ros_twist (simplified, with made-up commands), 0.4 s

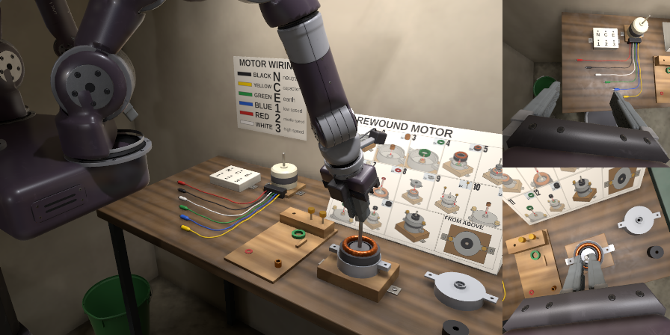R 429 -445 165, 41 -6 -91, -16 -99 -1, 13. L 402 256 293, 48 -11 -87, -22 -98 1, 94. Base. Camera -279 -745 571, 72 58 -37, 61 -79 -5

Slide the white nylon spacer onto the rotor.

right_twist: {linear: {x: 0.022, y: -0.006, z: -0.004}, angular: {x: 0.00, y: 0.00, z: 0.00}}
right_gripper: {position: 0.008}
left_twist: {linear: {x: 0.000, y: 0.000, z: 0.000}, angular: {x: 0.00, y: 0.00, z: 0.00}}
left_gripper: {position: 0.094}
cmd_vel: {linear: {x: 0.000, y: 0.000}, angular: {z: 0.000}}
